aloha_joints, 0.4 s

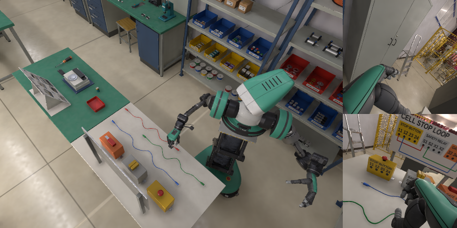R joints -43 12 47 142 50 -55 11, 299 -408 155, 32 17 -93, 88 -41 23, 15, tips 17 26 107, 17 68 108, 6 44 75, -10 40 66, -21 39 60. L joints 29 50 19 129 59 -84 93, 477 290 491, 57 -72 -41, -76 -65 9, 96, tips 15 12 123, 21 -106 124, 4 -106 125, -13 -107 122, -28 -104 102. Torso joints 317. Base. Camera 1002 -229 1566, -56 -18 -81, -36 93 5
[0.499, 0.873, 0.327, 2.257, 1.029, -1.464, 1.622, 1.00, 0.015, 0.012, 0.123, 0.021, -0.106, 0.124, 0.004, -0.106, 0.125, -0.013, -0.107, 0.122, -0.028, -0.104, 0.102, -0.748, 0.215, 0.820, 2.485, 0.864, -0.966, 0.190, 0.16, 0.017, 0.026, 0.107, 0.017, 0.068, 0.108, 0.006, 0.044, 0.075, -0.010, 0.040, 0.066, -0.021, 0.039, 0.060, 0.317, 0.000, 0.000, 0.000]

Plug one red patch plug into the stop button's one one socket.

[0.499, 0.873, 0.327, 2.257, 1.028, -1.464, 1.623, 1.00, 0.015, 0.012, 0.123, 0.021, -0.106, 0.124, 0.004, -0.106, 0.125, -0.013, -0.107, 0.122, -0.028, -0.104, 0.102, -0.875, 0.223, 0.683, 2.391, 0.796, -0.962, 0.042, 0.16, 0.017, 0.025, 0.106, 0.017, 0.068, 0.108, 0.006, 0.043, 0.074, -0.010, 0.040, 0.066, -0.021, 0.039, 0.060, 0.317, 0.000, 0.000, 0.000]
